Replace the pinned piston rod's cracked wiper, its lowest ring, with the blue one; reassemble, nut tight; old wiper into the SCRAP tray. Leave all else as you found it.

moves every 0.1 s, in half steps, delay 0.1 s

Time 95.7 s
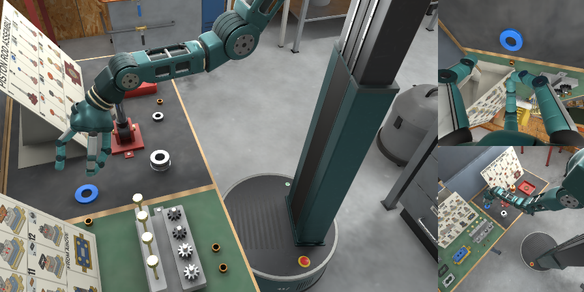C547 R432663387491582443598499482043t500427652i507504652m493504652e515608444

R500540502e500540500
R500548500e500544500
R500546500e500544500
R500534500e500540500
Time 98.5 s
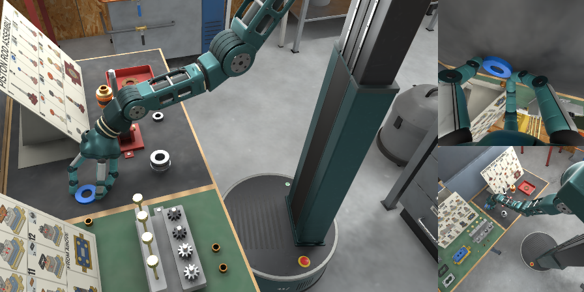C547 R433684385490582443598499482036t500436654i507504652m493504652e513619442

hold
Ri499500500
R500502500i499500500
R500492500i499500500e500490500
R500476500e500474500
R500458500t500503500e500462500
R500450500t500503500e502458500
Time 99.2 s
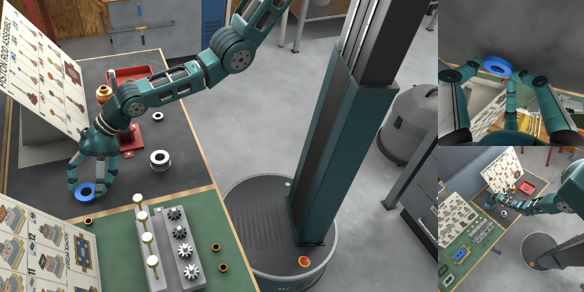C547 R433680385491582443598499482037t500437654i508505653m493504652e513616442

R502452500e500458500
R500464500e498456500
R500482500e496472499
hold
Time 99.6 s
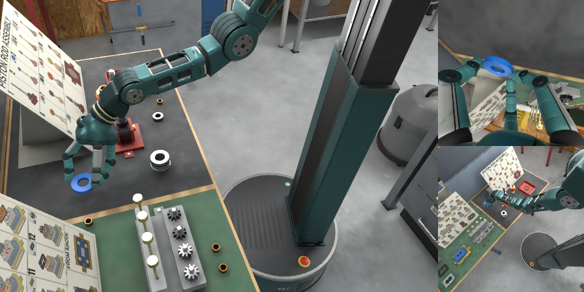C547 R433672385491582443598499482037t500437654i508505653m494504652e514607442

hold
hold
hold
R499488506
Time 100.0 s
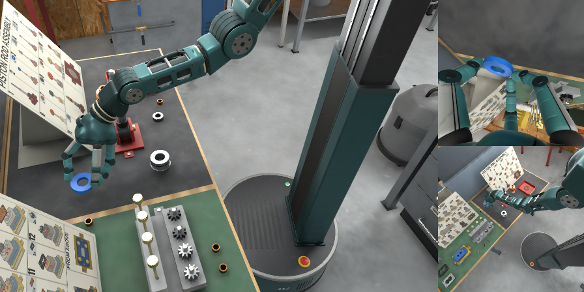C547 R433672385491582443598499482037t500437654i508505653m494504652e513606442

R497474514500502500500
R494452527500504500500
R492432539500506500500
R492414547500508500500
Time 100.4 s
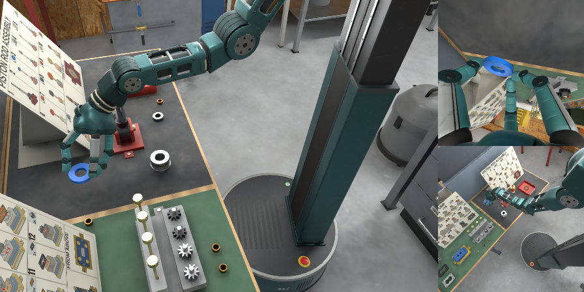C547 R432662391489582443598499479037t500437654i508505653m494504652e516609446

R491406551500508498500
R495406554500510498500
R502408558500514498500
R514412560500520498500
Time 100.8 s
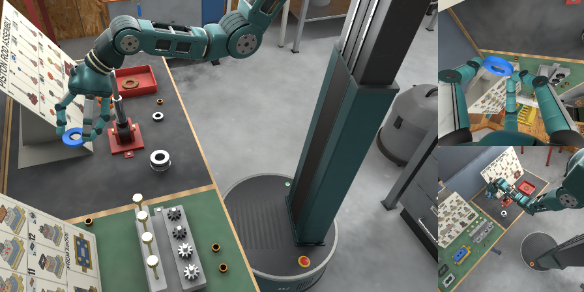C547 R431642402485582445596498471037t500437654i508505653m494504652e518610450

R525416565498526498500
R535422567498530498500
R543428568498534498500
R543440566500532498500
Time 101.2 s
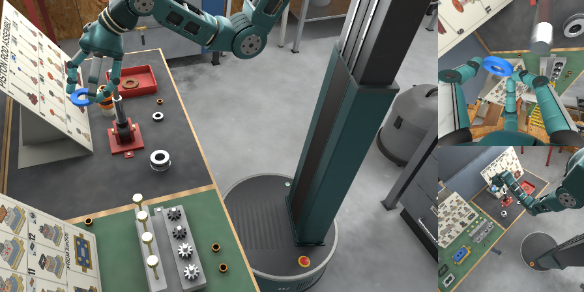C547 R437627414475581448589498454037t500437654i508505653m494504651e521612452

R542456562501530496500
R537476557499524496500
R531494547498518498500
R520508531500512498500
